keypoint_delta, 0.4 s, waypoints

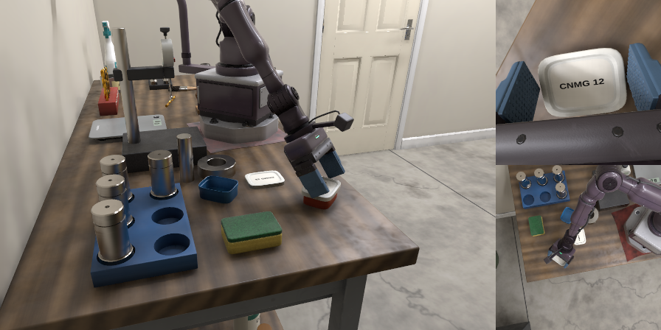R 158 350 663, 49 82 -30, -51 0 -86, 86. Camera 400, 0 43 90, 100 0 0

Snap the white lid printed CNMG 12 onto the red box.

R499493500494501489507501511
